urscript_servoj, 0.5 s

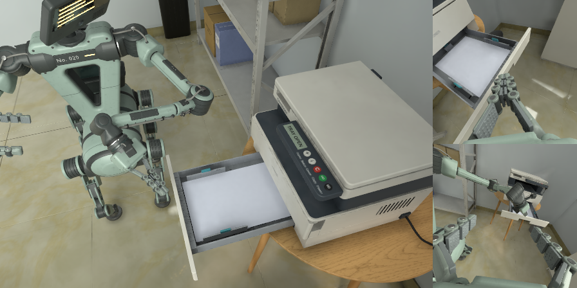R joints 43 44 -8 111 -62 84 -37, 478 -118 264, 3 95 -31, 100 -1 6, 116. L joints 72 30 -66 105 -154 116 88, 650 193 107, 58 47 -66, 63 -78 -1, 0. Torso joints 203. Camera 1160 237 837, -65 16 -75, 27 96 -3
servoj([0.7480, 0.7621, -0.1366, 1.9393, -1.0738, 1.4621, -0.6502]) # right
rq_move(0) # right
servoj([1.2522, 0.5297, -1.1549, 1.8348, -2.6810, 2.0163, 1.5373]) # left
rq_move(255) # left
set_torso([0.203])

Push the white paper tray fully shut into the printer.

servoj([0.7485, 0.7617, -0.1360, 1.9385, -1.0726, 1.4623, -0.6501]) # right
servoj([1.3476, 0.5066, -1.3939, 1.6838, -2.5848, 1.8945, 1.7501]) # left
